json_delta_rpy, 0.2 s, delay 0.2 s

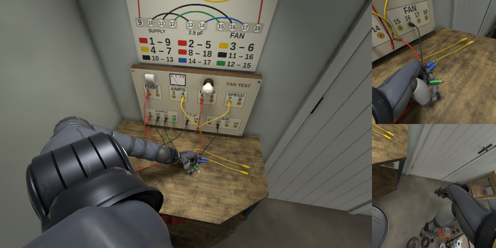R 360 -193 160, -14 -6 -99, 98 10 -14, 96, tips 15 -12 123, 21 106 124, 4 106 125, -13 107 122, -28 104 102. L 403 337 -3, 11 -45 -89, -97 -23 0, 7, tips 17 -31 107, 18 -62 108, 7 -43 74, -10 -40 66, -21 -39 60. Base. Head 49 46. Camera 102 61 729, 46 53 -72, 76 -65 0

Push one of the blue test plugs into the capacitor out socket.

{"left": {"position": {"x": 0.8, "y": 0.5, "z": -0.1}, "rotation": {"roll": -0.2, "pitch": -0.4, "yaw": -0.7}, "grip": 0.01, "thumb": {"thumb_x": 0.0, "thumb_y": 0.3, "thumb_z": -1.3}, "index": {"index_x": 0.5, "index_y": 7.1, "index_z": -1.7}, "middle": {"middle_x": 0.1, "middle_y": 0.3, "middle_z": -1.5}, "little": {"little_x": -0.2, "little_y": -1.1, "little_z": -1.0}}}
